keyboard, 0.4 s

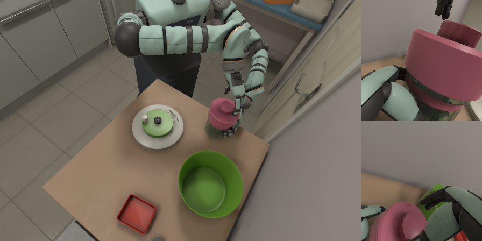R 209 497 377, 0 100 1, 24 1 -97, 76, tips 13 -5 104, 18 83 105, 4 84 105. L 205 634 376, -88 42 -21, -22 1 98, 81, tips 13 17 100, 17 -96 100, 3 -94 103. Base. Camera 687, 7 86 51, 100 -8 0

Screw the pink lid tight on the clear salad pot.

L> a2 x2 thumb 0 -6 3 index 0 -3 -2 middle 0 5 1
